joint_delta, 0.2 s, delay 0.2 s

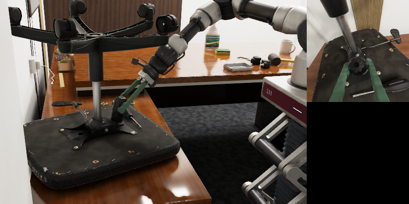R joints 68 79 58 100 48 -14 59, 673 -219 808, 72 17 -68, 20 -98 -3, 52. Torso joints 200. Camera 825 930 1292, -22 -90 -37, -97 23 3

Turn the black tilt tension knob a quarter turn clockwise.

R530590610552420279645491
